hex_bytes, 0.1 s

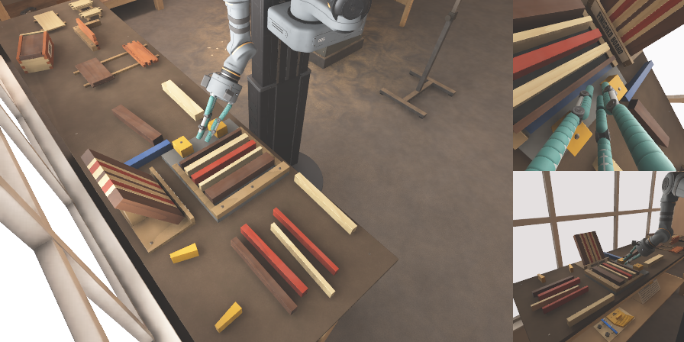R -177 797 787, -44 72 -54, -45 -70 -56, 21. Base. Camera 863, 0 78 62, 100 0 0

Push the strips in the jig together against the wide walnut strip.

8467CF8507FE8187DED5C800800800
